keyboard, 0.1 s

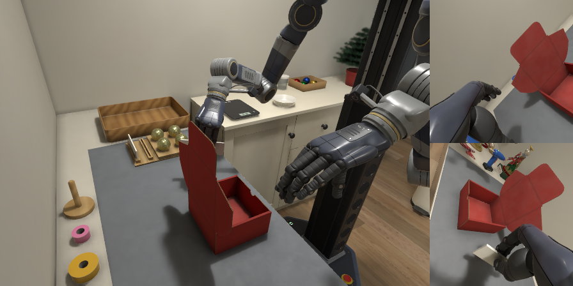R -5 414 688, -18 98 -2, -15 -5 -99, 0, tips 15 38 124, 24 52 126, 7 54 125, -10 42 56, -22 42 51. L 177 299 352, -23 97 -12, 94 25 22, 96, tips 15 12 123, 21 -106 124, 4 -106 125, -13 -107 122, -28 -104 102. Base. Camera 545, 1 51 86, 100 -3 0

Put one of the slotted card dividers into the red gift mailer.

R> d12 s20 q4 x1
